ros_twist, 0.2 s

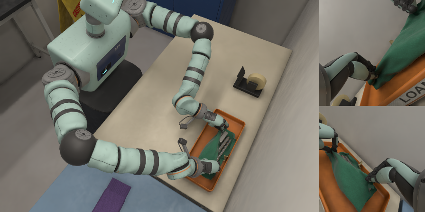R 673 -147 60, 1 37 -93, 93 34 15, 0, tips 9 41 104, 17 37 104, 1 43 108. L 654 18 44, 49 22 -84, -86 -5 -51, 0, tips 12 -33 105, 21 -40 105, 3 -39 106. Base. Camera 654 -457 883, -28 44 -85, 85 52 -1

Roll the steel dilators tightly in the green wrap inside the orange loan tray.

right_twist: {linear: {x: 0.000, y: 0.000, z: 0.000}, angular: {x: 0.00, y: 0.00, z: 0.00}}
right_gripper: {position: 0.000}
right_thumb: {thumb_x: 0.000, thumb_y: 0.000, thumb_z: 0.000}
right_index: {index_x: 0.000, index_y: 0.000, index_z: 0.000}
right_middle: {middle_x: 0.000, middle_y: 0.000, middle_z: 0.000}
left_twist: {linear: {x: -0.002, y: 0.001, z: -0.003}, angular: {x: 0.06, y: 0.00, z: 0.02}}
left_gripper: {position: 0.001}
left_thumb: {thumb_x: 0.000, thumb_y: 0.000, thumb_z: 0.000}
left_index: {index_x: 0.000, index_y: 0.000, index_z: 0.000}
left_middle: {middle_x: 0.000, middle_y: 0.000, middle_z: 0.000}
cmd_vel: {linear: {x: 0.000, y: 0.000}, angular: {z: 0.00}}
